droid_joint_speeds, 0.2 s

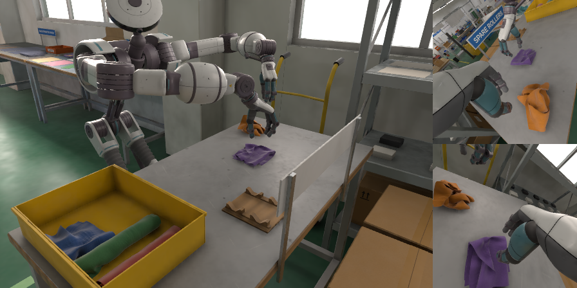R joints 127 26 -100 92 94 -47 4, 773 103 956, -1 -1 -100, 46 89 -1, 54, tips 21 22 154, 29 97 155, 6 96 155. L joints 147 82 -111 116 100 -57 -8, 637 378 1023, -1 0 -100, -77 64 0, 30, tips 22 -33 153, 30 -83 154, 6 -83 154. Torso joints 385. Base. Camera 1386 -961 1465, -56 71 -42, 78 62 1

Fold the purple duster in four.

[0.12, 0.09, -0.19, 0.16, -0.30, 0.13, 0.63, 0.69, 0.000, 0.027, 0.000, 0.000, -0.037, 0.000, 0.000, -0.035, 0.000, 0.00, 0.00, 0.00, 0.00, 0.00, 0.00, 0.00, 0.75, 0.000, 0.000, 0.000, 0.000, 0.000, 0.000, 0.000, 0.000, 0.000, -0.001, 0.000, 0.000, 0.00]
